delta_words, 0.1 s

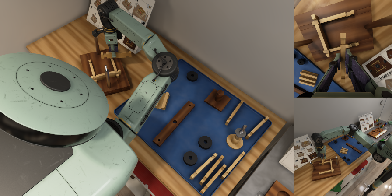R -146 919 913, 0 100 0, -8 0 100, 11. Base. Camera 1046, 2 82 57, 100 -2 0

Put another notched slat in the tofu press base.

R left 49 up 5 away 12 ccw 8 close 11 B500500500
